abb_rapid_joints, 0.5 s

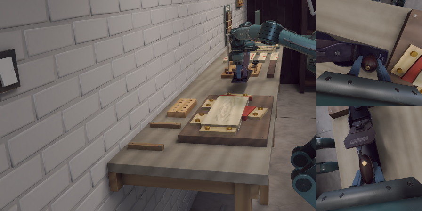R joints 90 52 -73 95 -70 90 -44, 477 -192 134, -1 43 -90, 100 0 -1, 24. L joints 116 23 -108 88 120 -75 60, 479 41 119, -2 -18 -98, -1 98 -18, 39. Torso joints 253. Base. Camera 247 2028 523, 31 -91 -27, -95 -30 -6
T_ROB_R: MoveAbsJ [89.9,52.1,-72.6,95.2,-70.1,89.7,-43.8], vmax, fine, tool0;
T_ROB_R: g_MoveTo 24.0;
T_ROB_L: MoveAbsJ [115.5,22.7,-107.9,88.3,119.8,-75.2,59.9], vmax, fine, tool0;
T_ROB_L: g_MoveTo 39.0;
Set_torso [253.1];
Set_base [0.0,0.0,0.0];

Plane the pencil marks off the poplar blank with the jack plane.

T_ROB_R: MoveAbsJ [90.5,52.0,-72.5,95.2,-69.9,90.5,-43.9], vmax, fine, tool0;
T_ROB_R: g_MoveTo 1.2;
T_ROB_L: MoveAbsJ [116.0,23.0,-107.6,88.7,119.9,-75.2,60.1], vmax, fine, tool0;
T_ROB_L: g_MoveTo 0.2;
Set_torso [254.1];
Set_base [0.0,9.2,0.0];
